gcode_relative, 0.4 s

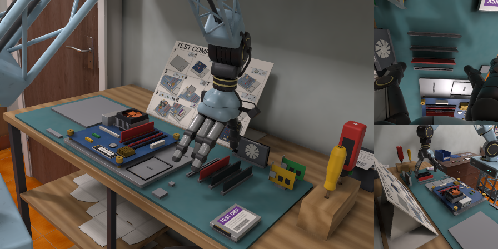R 677 29 80, 0 1 -100, -97 -22 0, 144, tips 0 -85 176, 30 124 157, 0 82 178, -30 125 157. Base. Camera 79 -598 514, 57 72 -39, 80 -59 8

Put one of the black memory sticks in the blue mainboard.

G91 G1 X10.7 Y-28.5 Z-0.8 A0.0 B0.0 C0.0 S143.9
